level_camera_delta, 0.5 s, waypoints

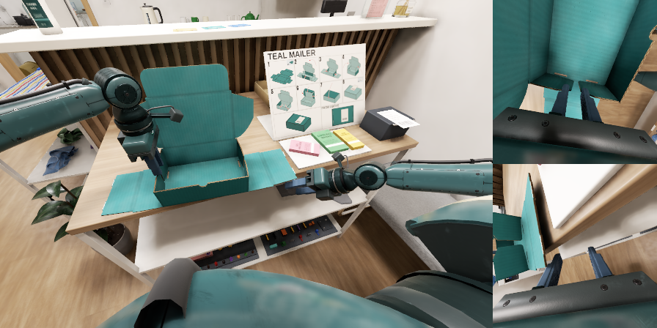R 151 453 359, -68 65 33, 72 68 14, 50. L -237 341 345, 0 100 2, 21 2 -98, 23. Base. Head -18 44. Camera 1237, 0 69 72, 100 0 0

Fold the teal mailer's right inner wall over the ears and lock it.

R481417503500502505501 L499516499498500500504 B500500500
